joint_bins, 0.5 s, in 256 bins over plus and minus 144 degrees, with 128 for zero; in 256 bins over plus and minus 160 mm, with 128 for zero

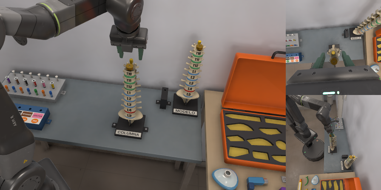R joints -14 15 78 9 70 -29, 538 85 386, 24 20 -95, 66 -75 0, 55. Torso joints 413. Base. Camera 110 -445 903, 47 50 -72, 75 -66 3

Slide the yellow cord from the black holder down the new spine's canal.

130 123 125 128 136 127 139 128 128 128 128
